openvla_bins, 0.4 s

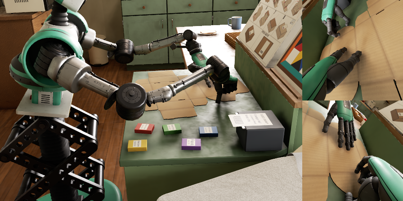R 281 -9 1341, 12 84 52, 44 -52 74, 32, tips 17 14 108, 16 78 107, 6 44 75, -10 40 66, -21 39 59. L 224 -79 1542, 6 90 44, -45 -36 81, 50, tips 69 -88 87, 34 -146 94, 5 -159 95, -23 -148 93, -49 -124 82. Base. Camera 567, -5 -91 -42

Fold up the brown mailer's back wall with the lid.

127 120 126 128 128 128 72 127 129 127 128 128 128 128 128 128 128 128 128 128 128 128 128 128 128 128 128 128 92 128 128 128 128 127 128 128 129 129 128 130 129 128 128 128 128 128 128
